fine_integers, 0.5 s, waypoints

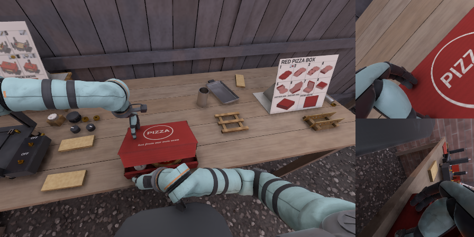R 284 67 40, 47 2 -88, -3 100 0, 45, tips 13 10 104, 18 68 105, 3 68 105. L 450 107 104, -45 -4 -89, -89 -1 45, 62, tips 12 -2 104, 18 -76 105, 3 -77 105. Base. Head -8 44. Camera 133 -11 552, 63 -10 -77, -14 -99 2
28392,6652,4035,-459,26535,122,4503,1294,1047,10446,1754,6783,10544,296,6835,10538,44955,10679,10418,19686,-19277,-4265,6215,1235,-197,10437,1783,-7606,10493,346,-7738,10529,0,0,0,-1385,7688

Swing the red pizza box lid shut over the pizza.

28448,6668,4012,-436,26535,111,4451,1302,1058,10448,1749,6756,10532,244,6786,10537,49876,9929,7312,19793,-19097,-4771,5981,1335,-385,10436,1781,-7611,10490,344,-7626,10527,-2,4,1,-1379,7689
